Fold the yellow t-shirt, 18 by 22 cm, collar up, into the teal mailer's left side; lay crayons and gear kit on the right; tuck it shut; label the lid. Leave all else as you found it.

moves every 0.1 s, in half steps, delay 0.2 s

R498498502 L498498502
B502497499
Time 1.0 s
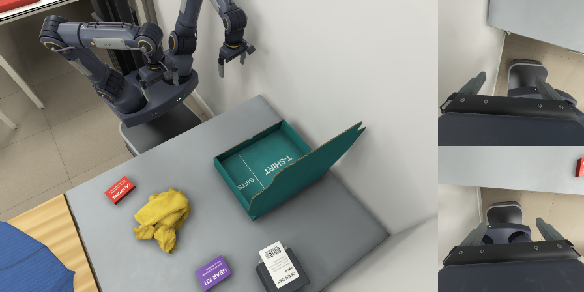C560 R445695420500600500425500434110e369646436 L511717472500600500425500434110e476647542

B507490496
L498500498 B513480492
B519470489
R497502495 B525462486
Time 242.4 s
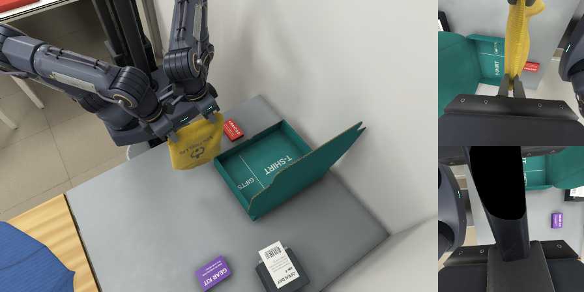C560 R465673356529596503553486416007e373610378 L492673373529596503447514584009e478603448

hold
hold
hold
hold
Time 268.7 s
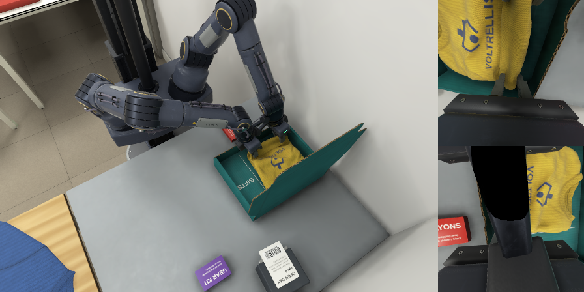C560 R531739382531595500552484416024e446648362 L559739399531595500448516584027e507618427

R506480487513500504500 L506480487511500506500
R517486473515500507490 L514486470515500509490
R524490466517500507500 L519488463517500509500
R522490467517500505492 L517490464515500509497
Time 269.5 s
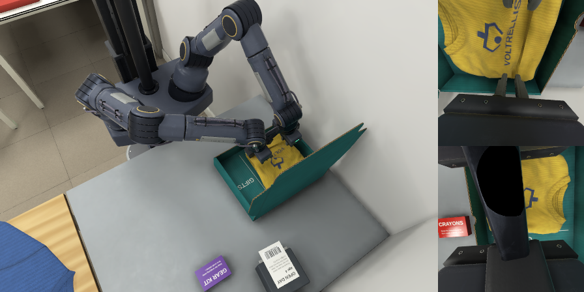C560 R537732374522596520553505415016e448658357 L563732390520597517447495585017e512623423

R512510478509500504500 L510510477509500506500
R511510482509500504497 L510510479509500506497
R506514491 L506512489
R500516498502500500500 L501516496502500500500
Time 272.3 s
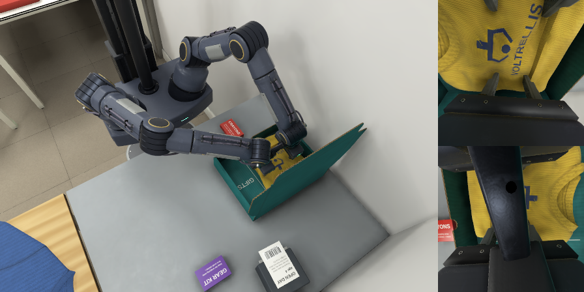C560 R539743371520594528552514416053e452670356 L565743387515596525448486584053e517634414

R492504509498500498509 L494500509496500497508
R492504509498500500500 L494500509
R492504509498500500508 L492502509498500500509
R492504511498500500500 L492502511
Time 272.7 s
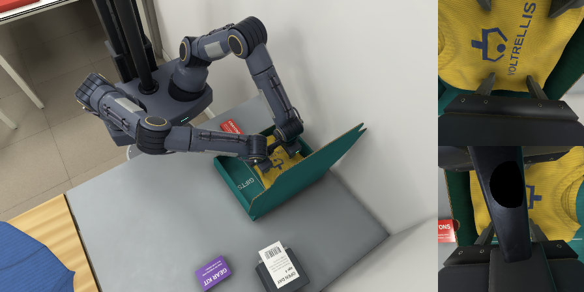C560 R538743373521594525553511416069e450668356 L564743389517596522447490584069e516631416

R490504508498500500509 L492500511498500500509
R490504510 L494500511
R493504507500500500500 L494502509498500498500
R495504507498500500500
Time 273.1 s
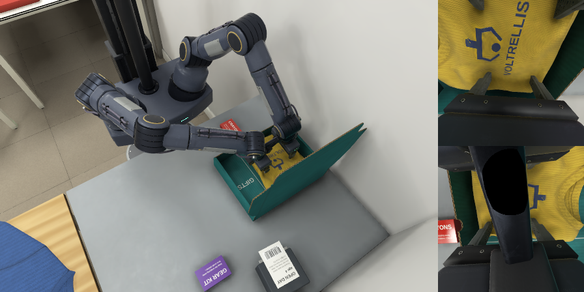C560 R537743374522595523553508415085e449665355 L562743390517596520447492584085e515630417

R493504507498500500500 L495502505498500498500
R495504505498500500500
R495504503498500498503 L495502505498500500503
R495504503498500498500 L495502503496500499500
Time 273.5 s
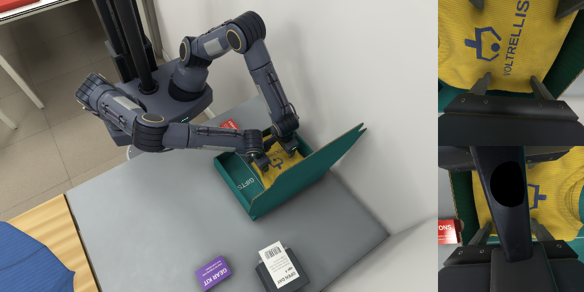C560 R537743375523595521552506415086e449664355 L562744391519596519447494585086e515629418

R495504503498500500500 L495502503496500497500
R495504503
hold
R496504501500500500497
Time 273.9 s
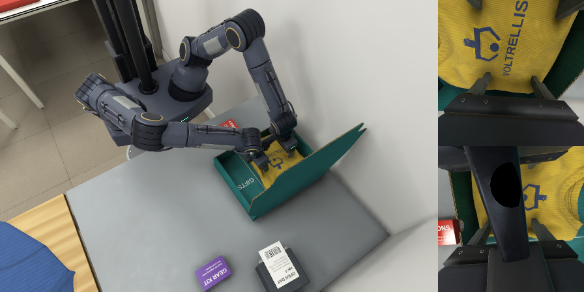C560 R536744375525595519553503415088e448663355 L562744391521597516447497585089e514628419

R498504502500500500490
R498502502502500502490
R495502503
R495502503500498500509
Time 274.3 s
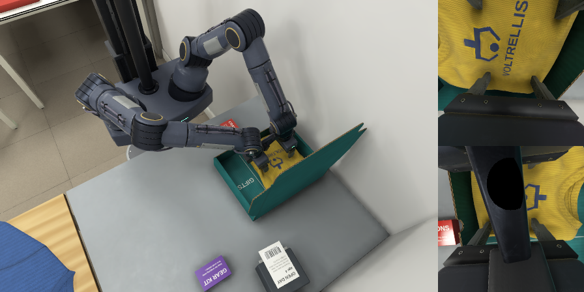C560 R537744375525595519552503415081e448662355 L562744391521597516447497585089e514628418

hold
hold
hold
hold
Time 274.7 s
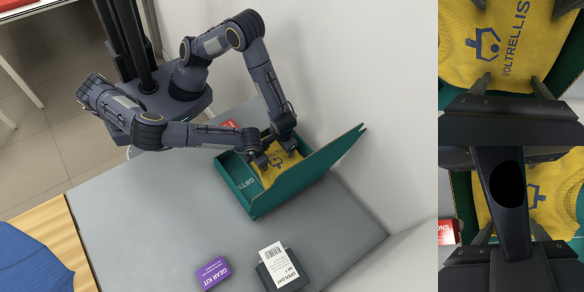C560 R536744375525595519553503415079e448662355 L562744391521597516447497585089e514628418

hold
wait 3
R498500502502500502490 L497498504502500500497
R498498502 L498496502
R500498500500500500500 L500496500500500500496
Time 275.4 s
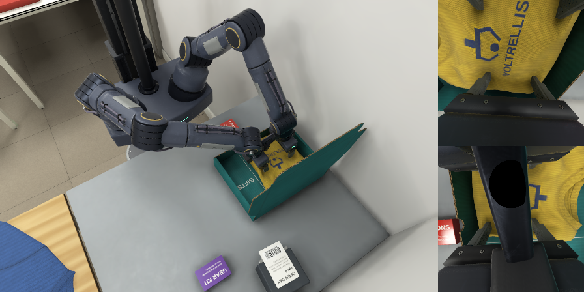C560 R536744376525595519553503415088e448662355 L562744391521596516447497585089e514628418

R502498498 L502496498
R503498496 L504498499
R503498496 L505498497498500500500
R503500496498500498500 L503498496
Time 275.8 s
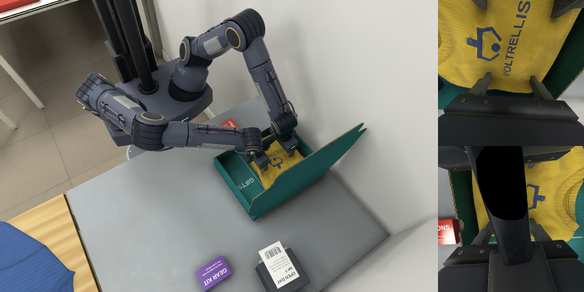C560 R537743375524595519553503415077e448662356 L562743391521596516447497585085e514627419

R505500497 L503498496
R505498497 L503500496
R503498496 L503500496
L503498496
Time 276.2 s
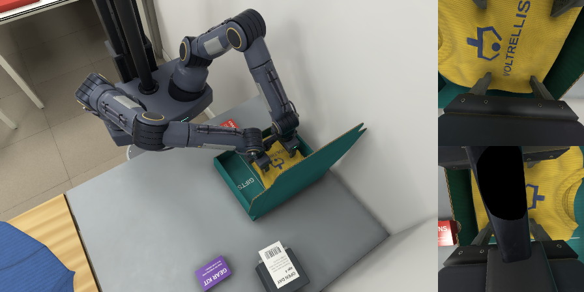C560 R538743374525595518553502415077e449663356 L563743390521597516447498585085e515628419

hold
L498498500
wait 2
R498492502498500500500 L498490502498500498500
R498484502 L498484502
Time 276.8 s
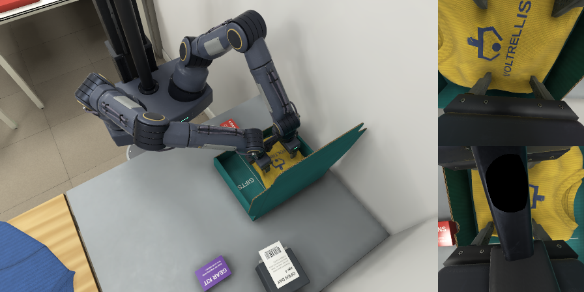C560 R538743374525595518553502415077e449663356 L564743390521597516447498585085e515628418

R498480502 L498480500
R498480500498500498500 L498480500498500500500
R498480500 L498480502e491490504
R498478500 L498478502
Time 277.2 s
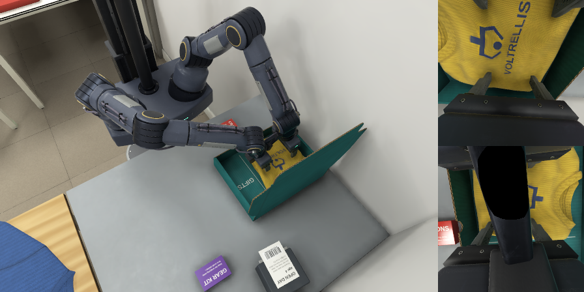C560 R538741374525595518553501415078e449662357 L564741390521597515447499585085e514627420

R498470502 L496470501
R496458501 L496458501
R496452501 L496452501
R496454501 L496452501
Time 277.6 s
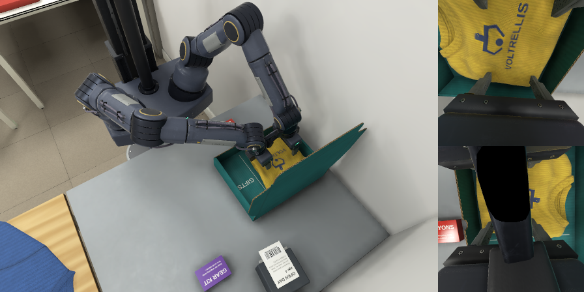C560 R538736374526595517553501415078e448659357 L564736390521597514447500585085e512624422

R496452499e494486501 L496452501
R496456501e494488501 L496456501
R496472501e496492501 L496472501
R498488502e500498502
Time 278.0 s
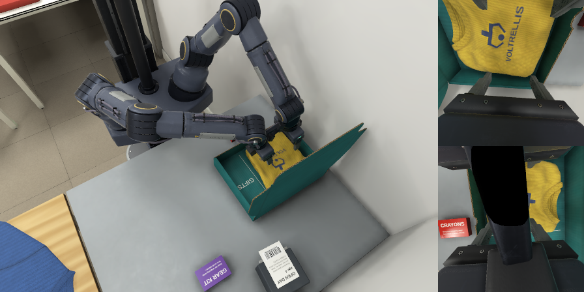C560 R538726374526595517553500415078e446654358 L563726390521597514447500585085e510619427

Re502502500
hold
L498498500
R498490502e500492500 L498488502e498492498
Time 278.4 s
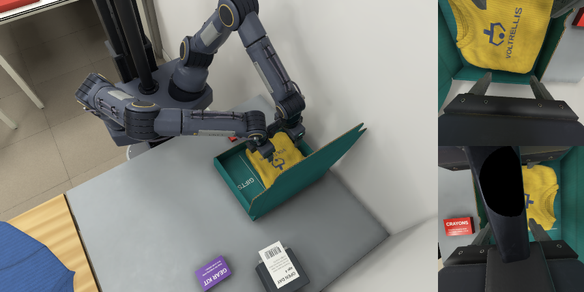C560 R538722374526595517553500415078e445653358 L563722390521597514447500585085e509618429

R498474502e500478500 L498472502e498476498
R498462502e500466500 L498462502e500464498
R496466499e500468498 L498466500e503468496
R496478499e502480498 L498478500e503480496
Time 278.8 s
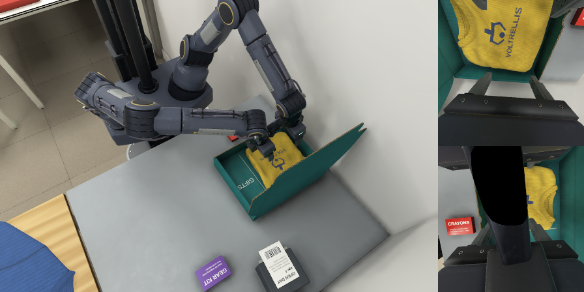C560 R538720374526595517553500415078e445650358 L563719390522597514447500585085e509615429

Re502494500
R498498502
hold
hold
